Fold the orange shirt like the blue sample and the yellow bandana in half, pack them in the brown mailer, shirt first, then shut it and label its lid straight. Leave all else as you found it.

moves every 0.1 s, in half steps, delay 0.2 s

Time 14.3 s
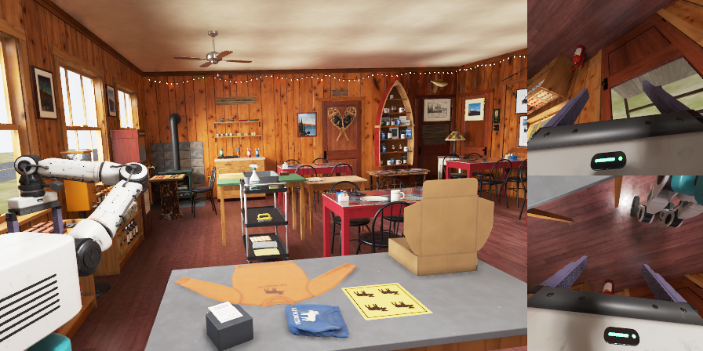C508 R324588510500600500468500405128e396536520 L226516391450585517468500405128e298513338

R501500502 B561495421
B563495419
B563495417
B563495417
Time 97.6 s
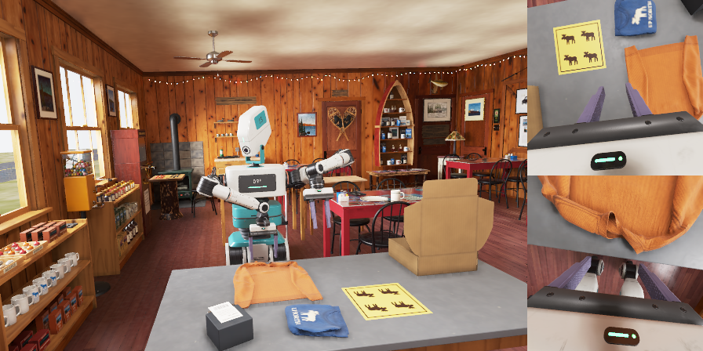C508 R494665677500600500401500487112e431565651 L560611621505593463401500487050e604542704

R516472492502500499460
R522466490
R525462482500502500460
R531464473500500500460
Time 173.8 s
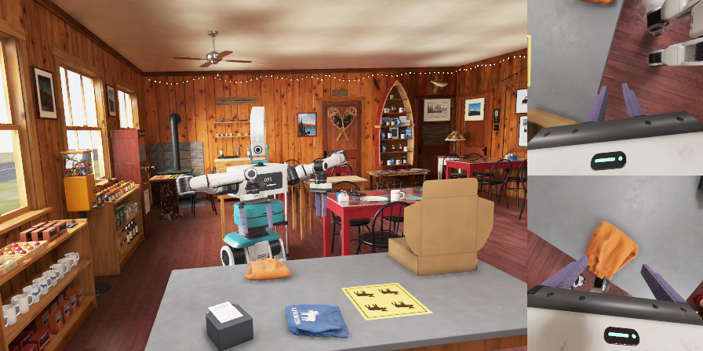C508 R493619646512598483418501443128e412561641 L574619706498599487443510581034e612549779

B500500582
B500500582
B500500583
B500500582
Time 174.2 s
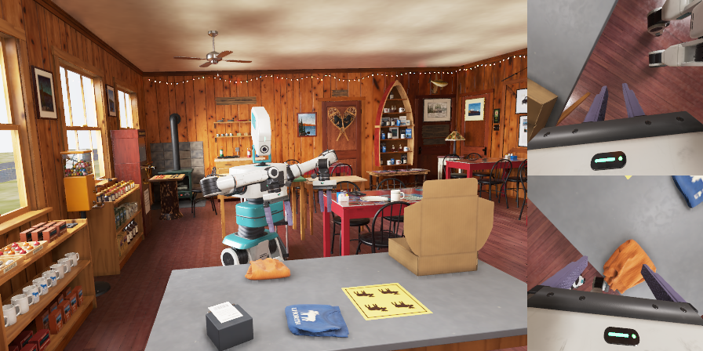C508 R520619652516598487435501424128e443561627 L583619730502599487424510564034e603549811

B500500581
B500500580
B500500578
B500500575
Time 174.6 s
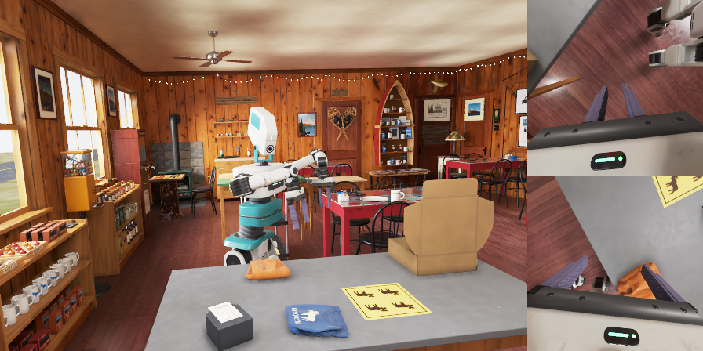C508 R545619665519598491456500410128e477561621 L587619756505599488410510543034e585549840

B500500571
B500500568
B500500564
B500500560
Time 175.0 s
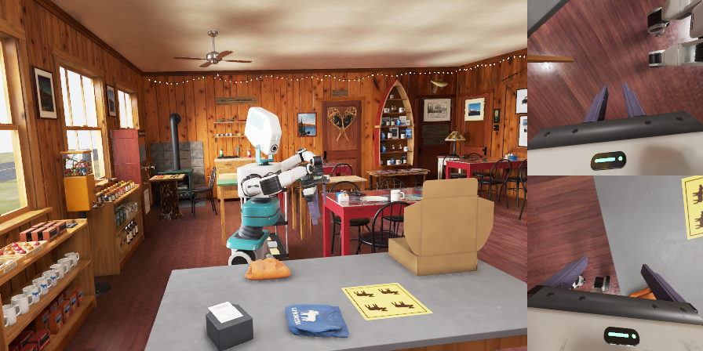C508 R565619682520598496478500402128e509561624 L584619781508599489403510521034e563549861

R499500498 B500500555
B500500549
B500500543
B500500538
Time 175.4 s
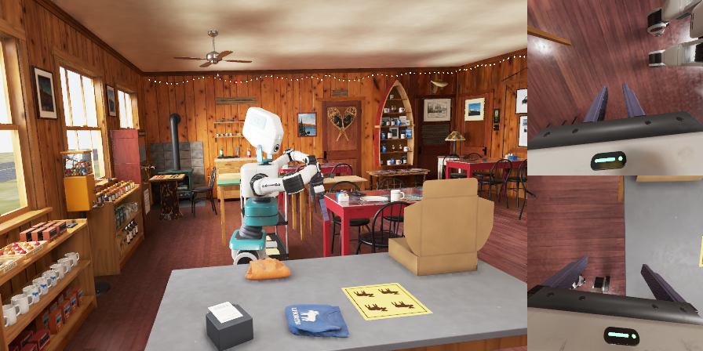C508 R578619699521598500497500400128e533561631 L578619799510599491401510502034e542549875

L501500497 B500500532
L501500497500502500500 B500500525
R499500498 B500500518
L500500500 B500500512
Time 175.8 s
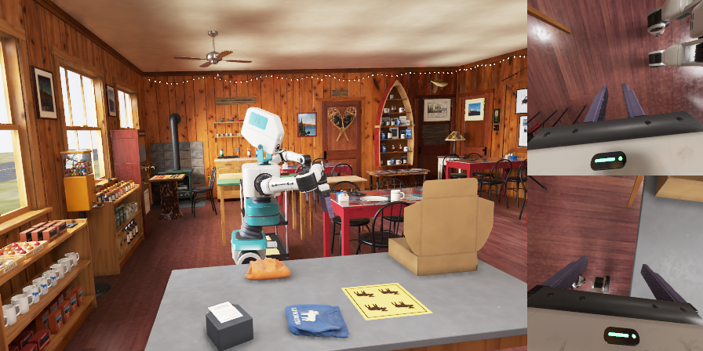C508 R584619711521598502509500400128e548561638 L573619810511599492401510490034e528549881

hold
B503500501
B509500500
B518500500
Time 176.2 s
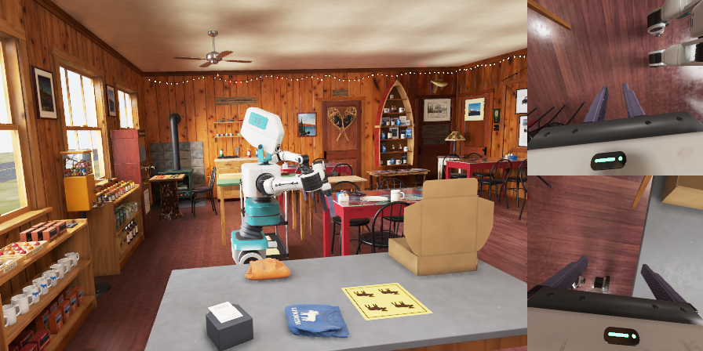C508 R585619715521598503513500401128e552561641 L570619814511599492401510487034e523549882

B526500500
B533500500
B540500500
B546500500
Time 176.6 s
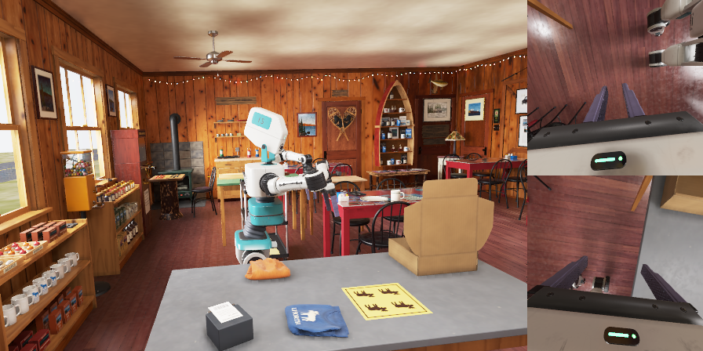C508 R592619716521598503513501401128e559561641 L577619815511599492401510487034e530549883

B551500500
B556500500
B561500499
B565500499
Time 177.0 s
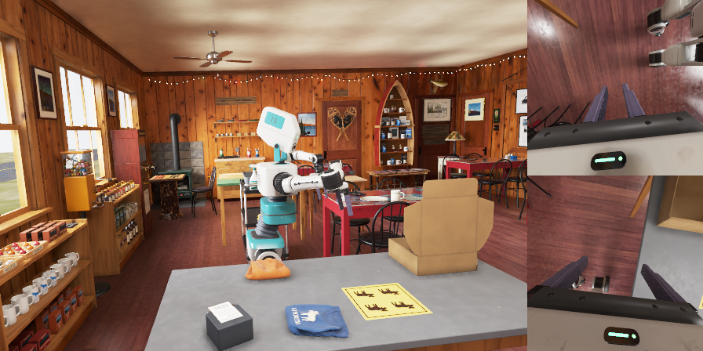C508 R612619718521598503513501401128e579562644 L597619817511599492401510487034e550549886

B567500500
B568500500
B569500500
B569500500
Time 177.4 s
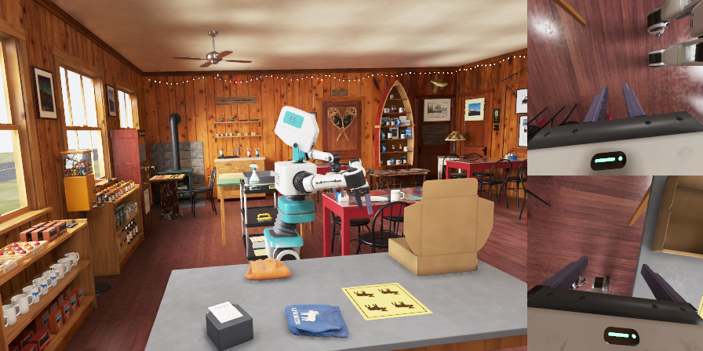C508 R640619722521598503512501401128e607562648 L626619821511599492401510487034e578549890

B569500500
B567500499
B564500499
B560500500
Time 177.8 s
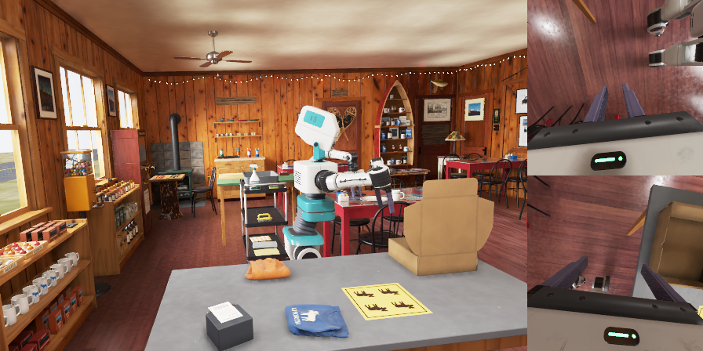C508 R671619726521598503512501401128e637562651 L656619825511599492401510487034e609549894

B555500500
B550500500
B544500500
B538500500
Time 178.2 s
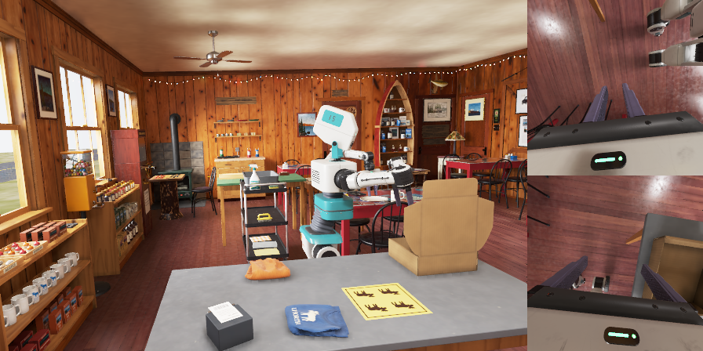C508 R698619729521598503512501401128e664561655 L683619828511599492401510488034e636549897

B531500499
B524500499
B517500500
B509500500
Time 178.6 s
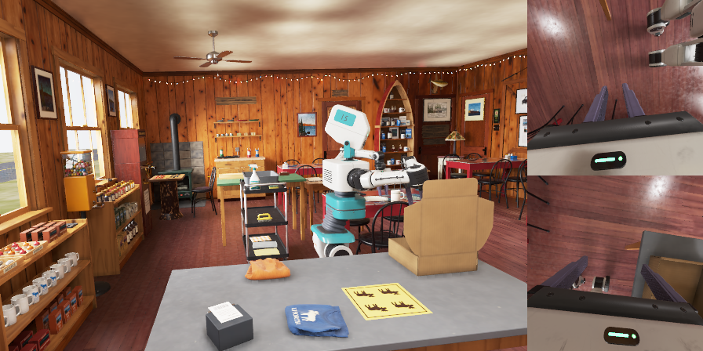C508 R715619731520598503512501401128e681561657 L700619830511599492401510488034e653549899

B502500499
B500500494
B502500487
B504500480
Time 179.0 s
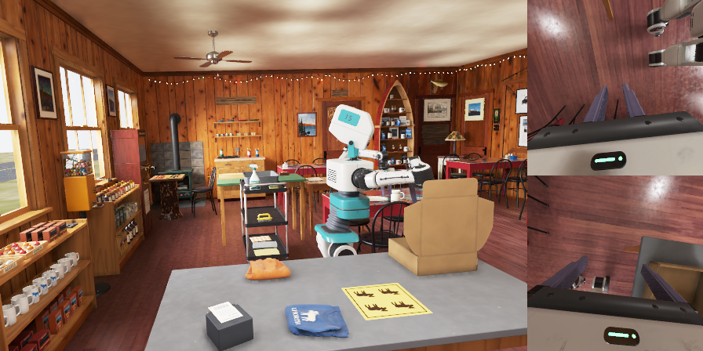C508 R720619732520598503512501401128e686562658 L705619831511599492401510488034e658549900

B506500474
R499500498 L501500497 B507500468
B508499461
R499500498 B509499455
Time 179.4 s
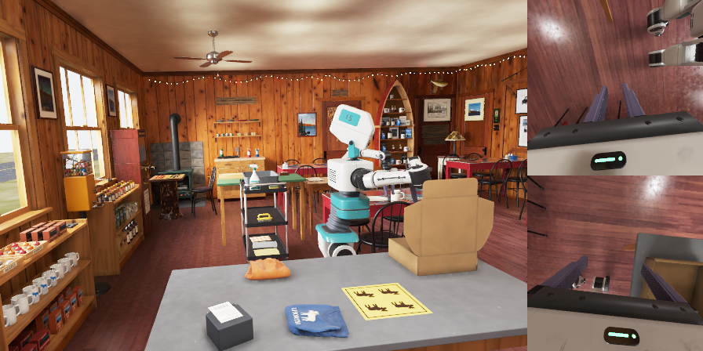C508 R718619726521598502506501400128e680562654 L709619826510599492401510494034e666549897

B510500450
B510500445
R500500500 B511499440
R499500498500502500500 B512499435
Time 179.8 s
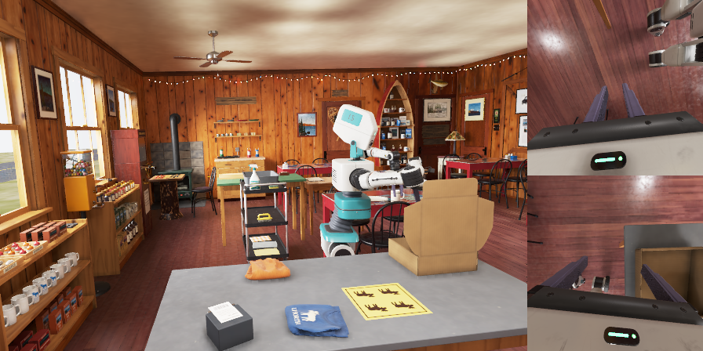C508 R714619712521598499493501400128e667562646 L720619812509599490401510507034e687549889

B513499431
B514499428
B514499425
L499500498 B515499422
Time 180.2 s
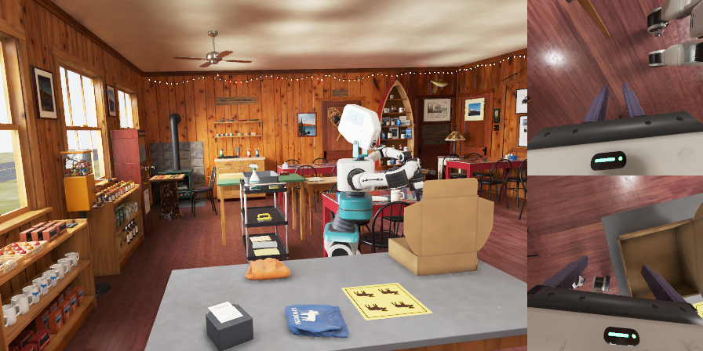C508 R705619694520598495473501404128e646562639 L730619791507599489404510526034e713549873

B515499420
B515499419
B516499418
B516499417
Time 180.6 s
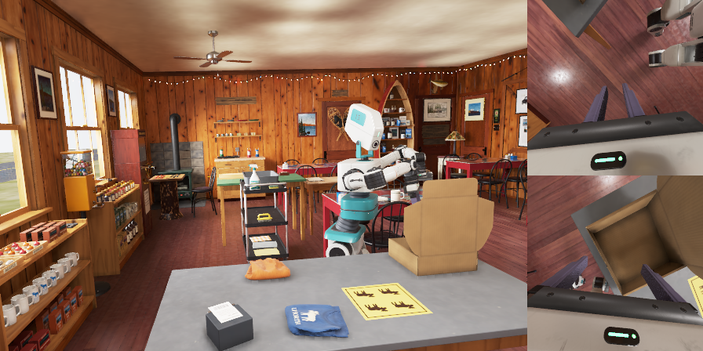C508 R690619675519598490450501413128e619562636 L738619764504599488413510549034e741549847

B516499417
B515499418
B515499419
B515498421
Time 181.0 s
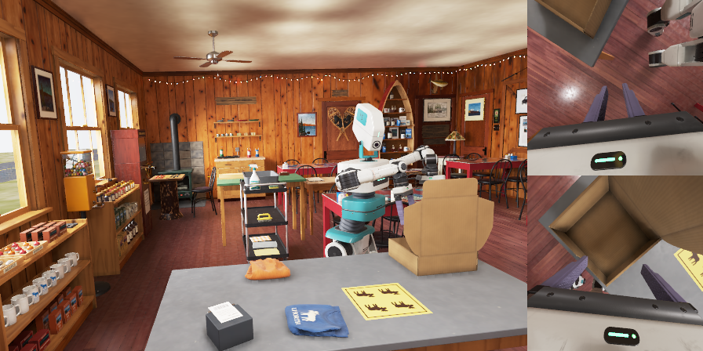C508 R670619660515598486430501429128e591562640 L738619733501599487428510569034e762549813

B515499424
B514499427
B513499430
B512499433
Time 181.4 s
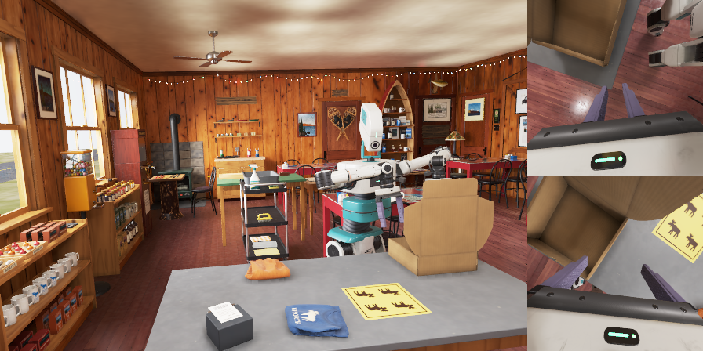C508 R647619650512598482415501448128e565562650 L731619705498599487447510584034e774549776

B512499437
B511500442
B510500448
B509500453
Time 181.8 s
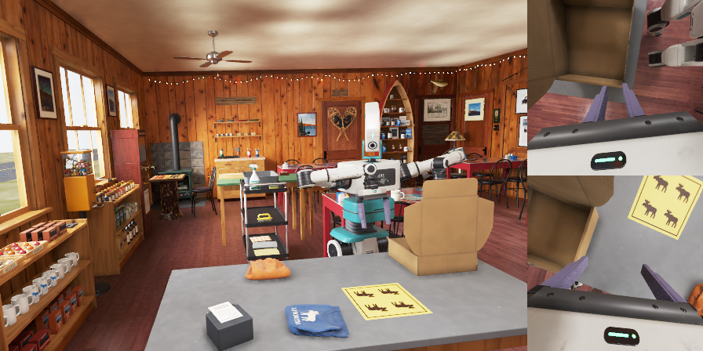C508 R626619647508598480406501467128e546562664 L719619683495599488466510594034e776549744

B508499459
B507499465
R502500499 L503500501 B505500471
B504500477
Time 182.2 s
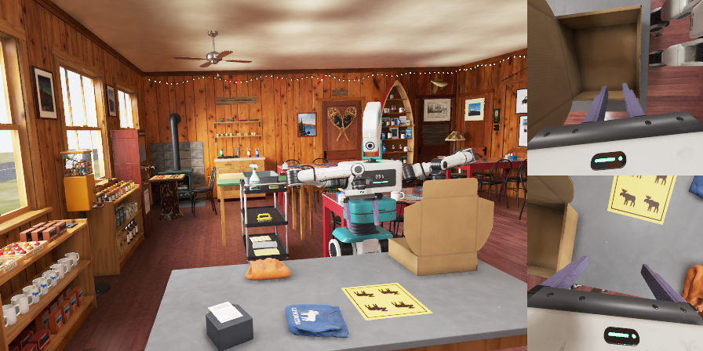C508 R611619647505598479402501481128e535562675 L709619669493599489480510598034e774549721

B503500484
R500500500500498500500 B502500491
hold
hold
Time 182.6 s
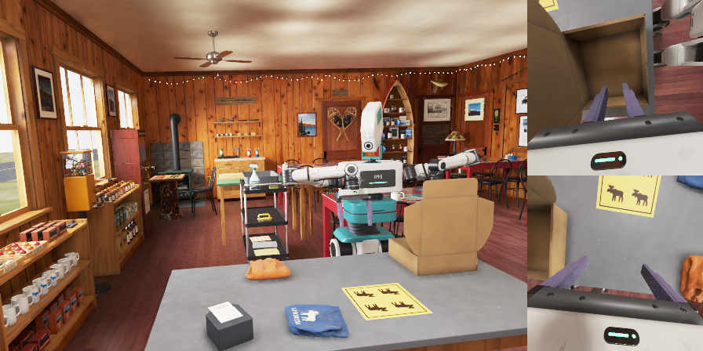C508 R604619648503598479401501488128e530562682 L703619663492599489487510599034e772549710

R501506491
R500514478503500501500
R500522466
R503526456504500500500
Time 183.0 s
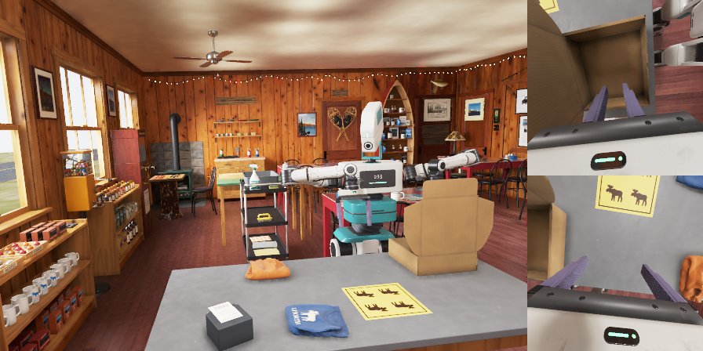C508 R603619647503598479401501488128e530562682 L703619662492599489488510599034e772549709

R503532445504500500500
R503538439504500500500
R502540437504500500500
R502538437504500500500
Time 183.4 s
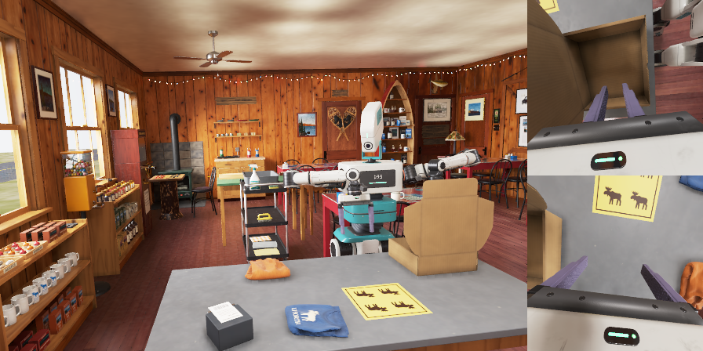C508 R604625638502598483401500488128e533564678 L703619662492599489488510599034e772549709

R502538437504498500500
R502538437504498500500
R502538437503500501500e536508471
R504538437503500501500
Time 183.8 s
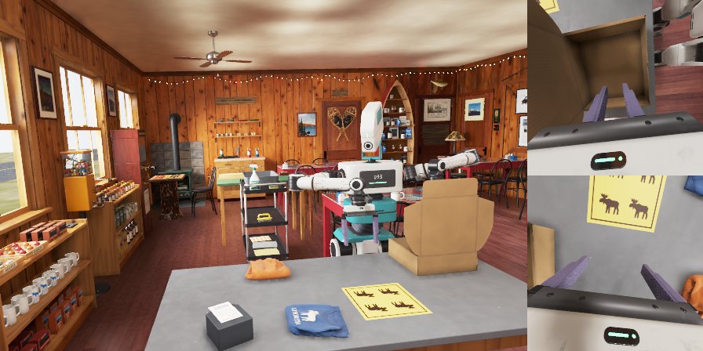C508 R604634624502599488401501487128e539568672 L703619662492599489488510599034e772549709

R504538437504500500500
R503542439505500502500
R502544444505500502500
R504548447507500502500
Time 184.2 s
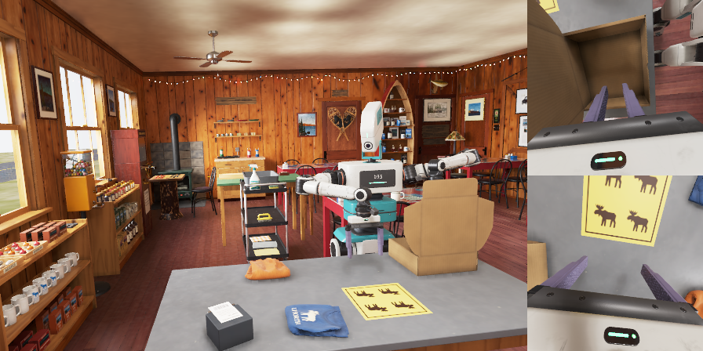C508 R605643610501600492401500487128e548571665 L703619662492599489488510599034e772549709

R506556453506500500500
R507562463506500500500
R504560477
R502554489
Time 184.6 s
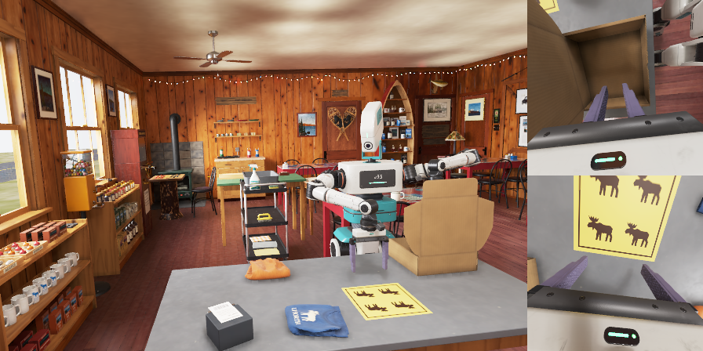C508 R605654598500600498401500487128e560577659 L703619662492599489488510599034e772549709

R500542496498500501500
R499530498
R502516499
hold
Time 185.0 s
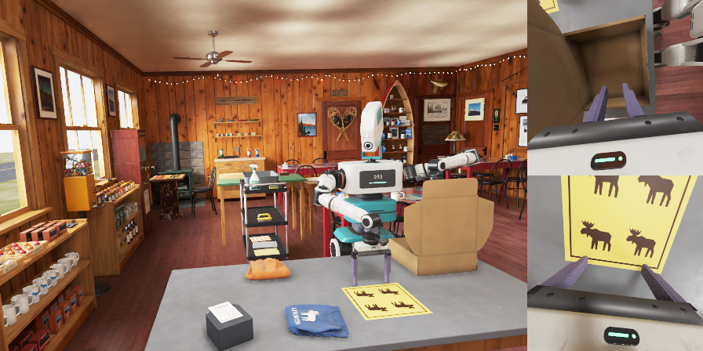C508 R606666595500600500401500487128e567583657 L703619662492599489488510599034e772549709

hold
hold
R498498501
hold
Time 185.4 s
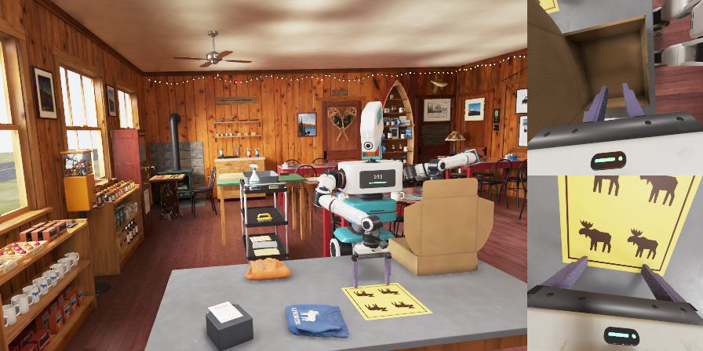C508 R606668595500600500401500487128e567584657 L703619662492599489488510599034e772549709

R500500500
R500504500
R500506500
R500506500
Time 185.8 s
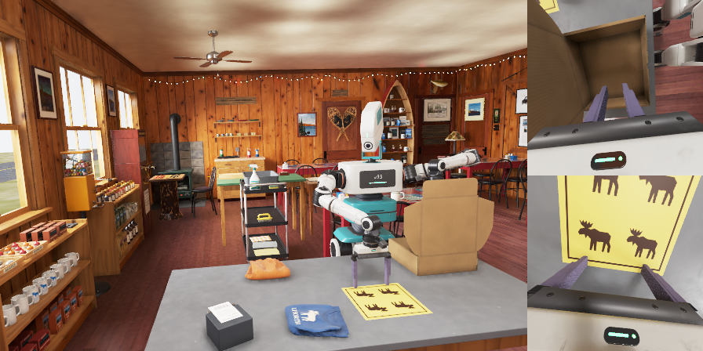C508 R606668595500600500401500487128e567584657 L703619662492599489488510599034e772549709

R500504500
R500504500
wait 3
R502506499
hold
hold
